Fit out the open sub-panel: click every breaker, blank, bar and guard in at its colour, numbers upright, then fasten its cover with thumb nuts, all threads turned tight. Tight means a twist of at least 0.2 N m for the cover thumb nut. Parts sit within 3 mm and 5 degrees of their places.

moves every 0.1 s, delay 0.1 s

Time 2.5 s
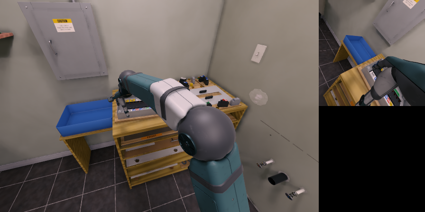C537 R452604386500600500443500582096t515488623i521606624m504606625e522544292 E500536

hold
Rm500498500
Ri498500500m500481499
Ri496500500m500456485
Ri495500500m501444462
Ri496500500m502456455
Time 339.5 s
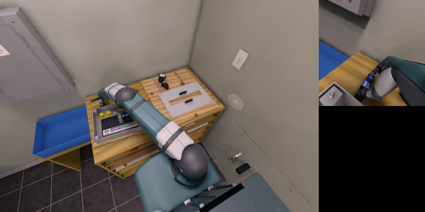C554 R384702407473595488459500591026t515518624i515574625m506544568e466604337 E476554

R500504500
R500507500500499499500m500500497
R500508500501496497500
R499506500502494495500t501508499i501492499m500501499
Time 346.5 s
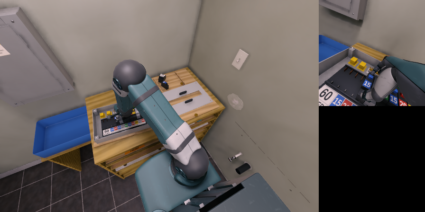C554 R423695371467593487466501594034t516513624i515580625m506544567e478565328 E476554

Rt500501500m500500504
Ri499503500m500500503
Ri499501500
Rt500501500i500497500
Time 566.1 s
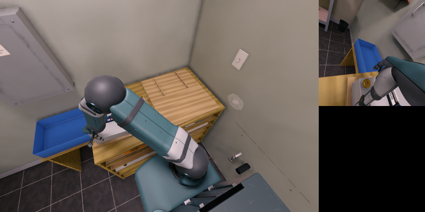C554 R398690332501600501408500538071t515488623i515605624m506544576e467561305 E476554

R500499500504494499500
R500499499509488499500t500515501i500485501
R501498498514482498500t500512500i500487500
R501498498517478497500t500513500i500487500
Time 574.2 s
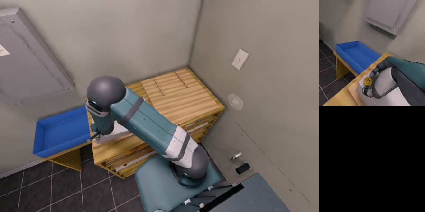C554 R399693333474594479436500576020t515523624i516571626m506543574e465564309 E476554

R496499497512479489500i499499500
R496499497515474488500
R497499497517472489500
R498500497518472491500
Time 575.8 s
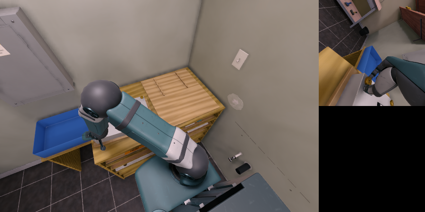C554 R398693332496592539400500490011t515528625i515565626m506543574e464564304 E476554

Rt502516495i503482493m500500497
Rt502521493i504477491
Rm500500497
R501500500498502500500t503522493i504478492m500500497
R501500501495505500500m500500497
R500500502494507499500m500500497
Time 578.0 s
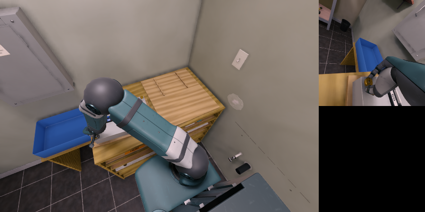C554 R398693332501600502407500537009t509529624i517562626m506545563e465564306 E476554

R502500502495508502500
R501500501495508502500
R501500500495508503500
R501500500495508503500
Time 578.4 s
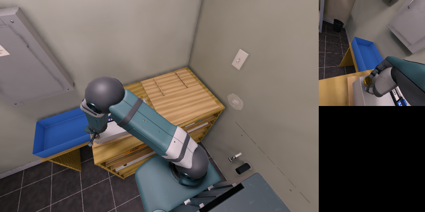C554 R398693333498600496411500546008t511530624i517562626m506545563e465564307 E476554

R501500500495508503500
R501500500495508503500t515521493i502479492
R501500500495508503500
R501500500495508503500
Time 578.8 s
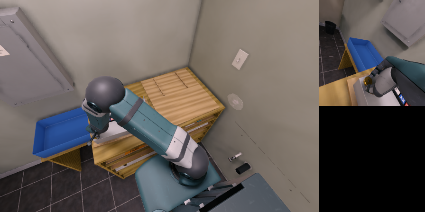C554 R398693333493599490417500556008t511531624i516562626m506545563e465564307 E476554

R501500500495508504500
R501500500495508504500
R501500500495508504500
R501500501495508504500
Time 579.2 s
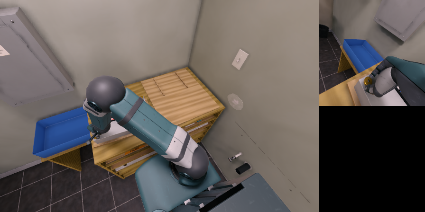C554 R398693333487598484424500565008t511531624i515563626m506545563e465564308 E476554

R502500502495509505500
R502500501495509505500
R502500501495508505500
R502500501497506504500
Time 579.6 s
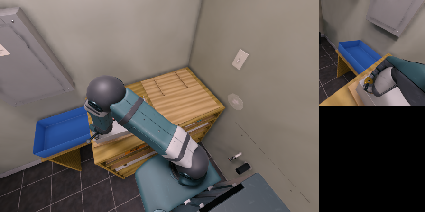C554 R398693333477595479433500574009t517530624i515563626m506545563e465564308 E476554

hold
hold
R501500501499501500500t506516495i502484495
Rt502506499i501494499
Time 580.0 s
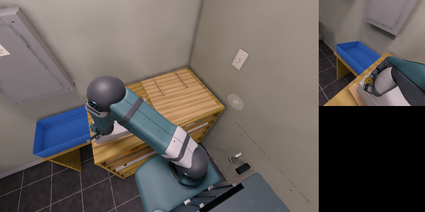C554 R398693333474594478436500577009t517530624i515563626m506545563e465564309 E476554

Rt500499500i500501500
Rt501497500i500503500
Rt501495500i499505500
Rt500492500i499508499m500498503
Rt499495500i500508499m500499507
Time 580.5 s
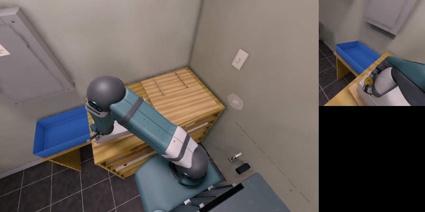C554 R399693333474594478436500577014t517527625i515566626m506545563e465564309 E476554

Rt499498500i500507499m500499505
R500500501i500502500m500500506
Rt499501500i500498500m500500505
Rm500500505
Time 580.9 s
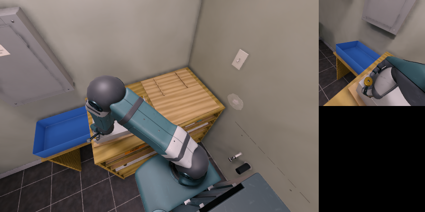C554 R399693333474594478437500577022t516522625i515574625m506543569e466564309 E476554

Rm500500502
Rm500500502
hold
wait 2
R500492501
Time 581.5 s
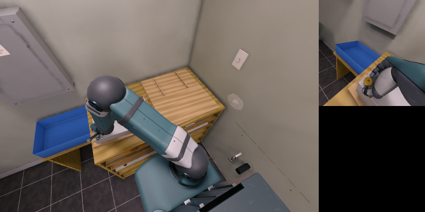C554 R399693333474594478437500577020t515523625i515572625m506543574e465564309 E476554

R498484505502498499500
R491481522509491496500
R483484540516484492500
R478490552520480490500
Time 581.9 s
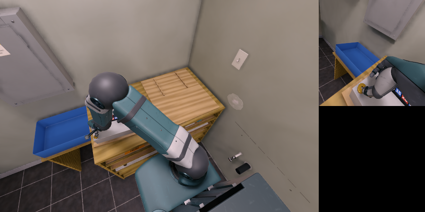C554 R396687340479597484430496572020t515523625i515572625m506543574e468562309 E476554

R476495556522478488500
R476498557522477488500
R477500557522476488500
R479502556522476488500
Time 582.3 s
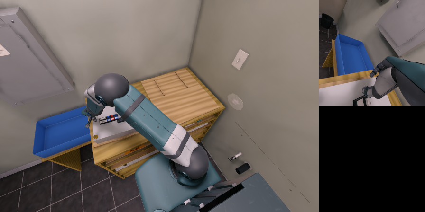C554 R387686363497599511410492543020t515523625i515572625m506543574e466568316 E476554

R481503551520478488500
R486506537515484491500
R491508523509490495500
R496506511505495498500
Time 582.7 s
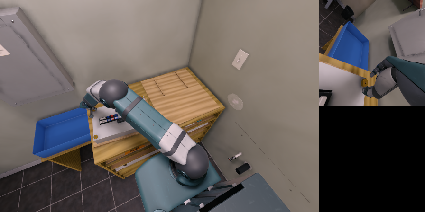C554 R380687383505593536401500516020t515523625i515572625m506543574e463581323 E476554

hold
hold
hold
hold
hold
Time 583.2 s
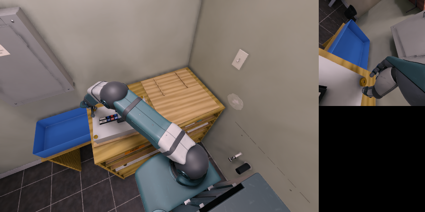C554 R379688385505592539401500513020t515523625i515572625m506543574e462584324 E476554

hold
R500500499
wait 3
R501505500
R501510500
R500512500
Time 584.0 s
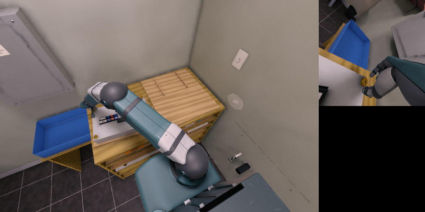C554 R379690384505592539401500513020t515523625i515572625m506543574e462584324 E476554

R500511501
R500507500
hold
Rt500505500i500496500
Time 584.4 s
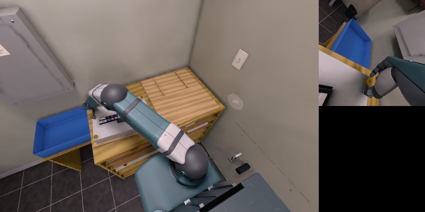C554 R379693384505592539401500513020t515523625i515572625m506543574e461587325 E476554

hold
Rt501506500i500496500
Rt501506500i500496500
Rt501505500i500496500
Rt501505500i500496500
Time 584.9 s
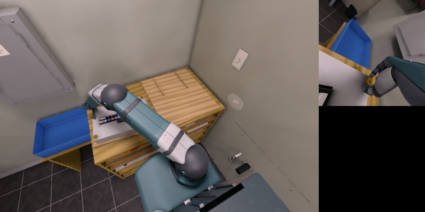C554 R379693384505592539401500513013t514527625i515567625m506543574e461587325 E476554

Rt501502499i500499500
Rt501509497i501493498m500501498
Rt502517494i502485495m500500497
Rt502522493i503481493m500500497
R499500500499501500500m500500497
R499500501497504501500i503482494m500500497
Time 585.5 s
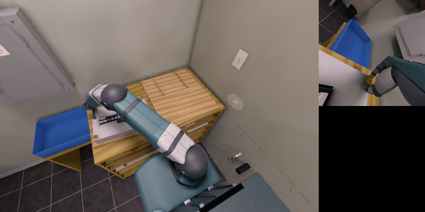C554 R379693384505592538401500513008t515530624i515564625m506543572e461587325 E476554

R499500501495506501500t502519494i503484495m500500497
R499500501494507501500t503521493i503483494m500500497
R499500502493508502500t503518494i503486495m500500497
R500500501493508502500t503520494i502484495m500500497
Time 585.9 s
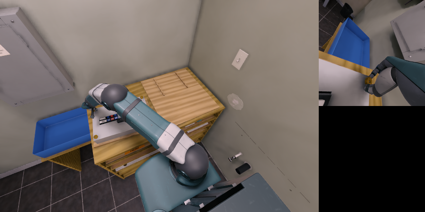C554 R379693385507595531402500522008t514530624i516563625m507544568e461588325 E476554

R500500501494508502500t503521493i502483494m500500497
R500500501494508502500t504521493m500500497
R500500502494508502500t505519494i502485495
R500499503494508502500t506521493i503483494m500501498
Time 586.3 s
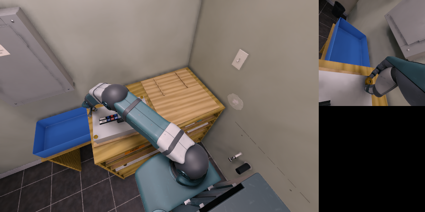C554 R379693384507598521406500533008t512530624i515563624m507544564e461589326 E476554

R500499502494508502500
R500500502495508502500t507521493
R501500502495508503500
R501500502495508503500
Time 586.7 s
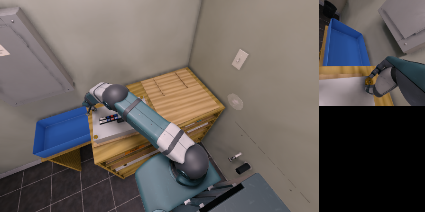C554 R379693385506599512410500544009t511530624i516562624m507545563e461590327 E476554

R501500502495508502500
R501499502495508502500t510521493
R501499503495508503500
R501500502496508503500
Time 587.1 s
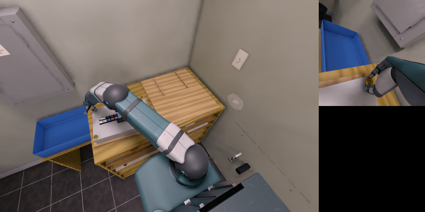C554 R379693385504600505415500552008t511530624i517563624m507545563e462590327 E476554

R501500502496508504500
R501500502496508504500
R501500502495508503500t509521493i502484495
R501500502495508503500
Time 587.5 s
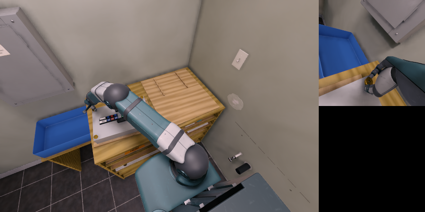C554 R379693385498600498422500563009t512530624i517563624m507545563e462590328 E476554

R502500501496508504500
R502500501496508504500
R501500502496508504500
R501500502496508504500
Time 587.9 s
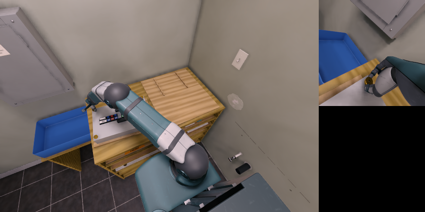C554 R379693385493599492430500571009t513530624i517563625m507545563e463589328 E476554

R502500501496508505500
R502500501496508505500t510521493
R502500502496508505500
R502500502496508505500
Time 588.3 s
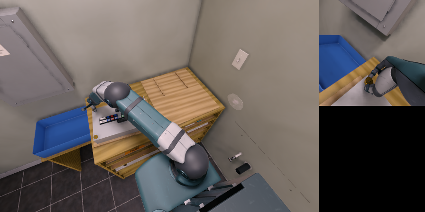C554 R379693385486598489437500578009t513530624i517563625m507545563e463588328 E476554

R502500501496508505500
R502500501496508505500
R502501501496508506500
R502501502496509506500t511521493
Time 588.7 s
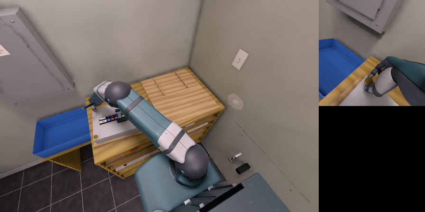C554 R380693385476596485448500585009t513530624i518564625m507545563e464587328 E476554

R502501502497508506500
R502501502498505504500
hold
Rt513521493i500482493
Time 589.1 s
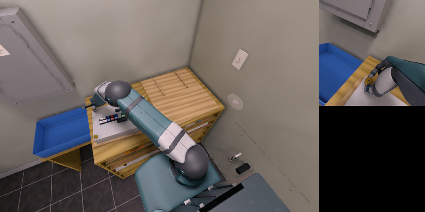C554 R380693385469594484455500589008t512531624i518564625m507545563e464587329 E476554

hold
Rt511516495i501486495
Rt504506499i502495499
Rt500499500i501501500
Rt500497500i501503500
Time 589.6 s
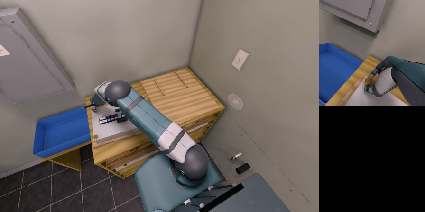C554 R380693385469594484455500589009t513531624i517565625m507545563e464587329 E476554

Rt500495500i501505500
R501501501t502493500i500506500m500499505
Rt502492500i498504500m500498507
Rt503493501m500498508
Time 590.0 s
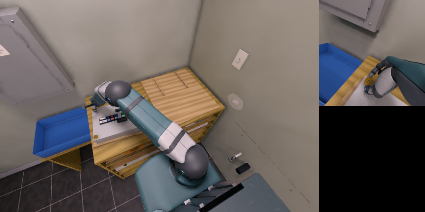C554 R380693385468593484456500590015t513527624i518569625m507544564e464587329 E476554

Rt502495501i498500500m500500506
Rt502497501m500501505
hold
hold
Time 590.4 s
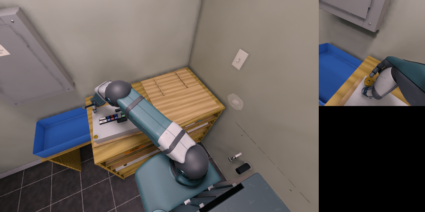C554 R380693385468593484456500590022t516520625i516571625m507543572e464587329 E476554

R499500500502496497500t500500499
R498500500505490493500t500501500
R496500499508483488500t499501500
R496499498511477485500t499502500
